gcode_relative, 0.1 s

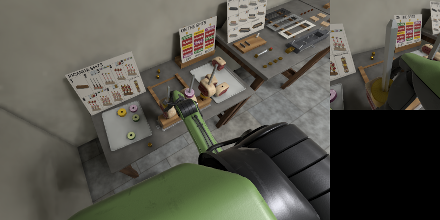R 485 -205 244, 31 36 -88, 75 -66 0, 74, tips 15 2 124, 24 91 126, 7 91 125, -10 40 66. Base. Camera 111 -27 894, 46 -20 -87, -40 -92 0

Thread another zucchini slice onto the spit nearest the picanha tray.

G91 G1 X-4.1 Y-4.8 Z9.0 A0.0 B0.0 C-1.0 S73.8
